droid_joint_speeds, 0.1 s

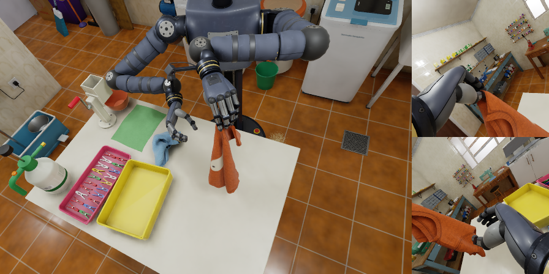R joints 42 57 -60 141 -8 -64 155, 505 -114 1155, 60 77 -22, 79 -62 -1, 36, tips 15 21 124, 21 72 126, 4 72 125, -13 73 122, -28 74 109. L joints 114 11 -88 96 39 -107 91, 606 21 1347, 57 22 -79, -74 -28 -62, 0, tips 14 -39 125, 21 -52 126, 4 -50 125, -13 -47 122, -28 -49 109. Torso joints 775. Base. Camera 973 74 1879, -52 -15 -84, -8 99 -12

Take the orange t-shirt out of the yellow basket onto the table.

[0.02, -0.25, -0.09, 0.00, -0.13, -0.43, -0.11, 0.62, 0.000, 0.000, 0.000, 0.000, 0.000, 0.000, 0.000, 0.000, 0.000, 0.000, 0.000, 0.000, 0.000, 0.000, 0.000, 0.21, -0.36, -0.35, -0.48, 0.31, -0.21, 0.33, 1.00, 0.000, 0.000, 0.000, 0.000, 0.000, 0.000, 0.000, 0.000, 0.000, 0.000, 0.000, 0.000, 0.000, 0.000, 0.000, 0.004, 0.000, 0.000, 0.00]
